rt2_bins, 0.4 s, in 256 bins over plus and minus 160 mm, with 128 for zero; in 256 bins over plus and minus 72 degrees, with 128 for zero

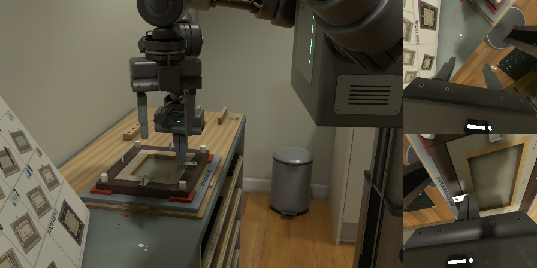R 402 -45 71, -2 -14 -99, 99 -14 0, 1. L 396 250 236, 0 0 -100, -96 -28 0, 64. Base. Camera 300 968 472, 5 -95 -32, -100 -5 1

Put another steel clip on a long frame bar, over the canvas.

0 128 128 120 128 128 128 225 128 128 128 128 128 128 107 128 128 128
